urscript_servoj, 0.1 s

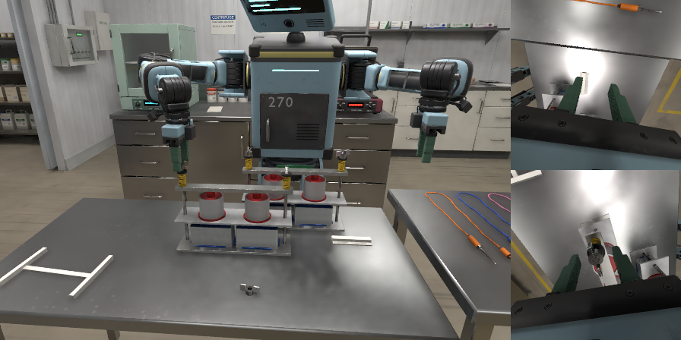R joints 110 50 -105 88 97 -83 133, 507 -331 265, 0 0 -100, -99 11 0, 51. L joints 95 51 -77 88 87 -100 -60, 504 340 306, 0 0 -100, 99 -11 0, 42. Torso joints 510. Base. Camera 1397 -45 587, -93 -8 -35, -8 100 0
servoj([1.9140, 0.8759, -1.8324, 1.5379, 1.6867, -1.4552, 2.3176]) # right
rq_move(137) # right
servoj([1.6667, 0.8960, -1.3438, 1.5355, 1.5221, -1.7458, -1.0537]) # left
rq_move(159) # left
set_torso([0.510])
set_base([0.000, 0.000, 0.0000])

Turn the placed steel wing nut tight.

rq_move(126) # right
set_base([0.000, 0.000, 0.0001])
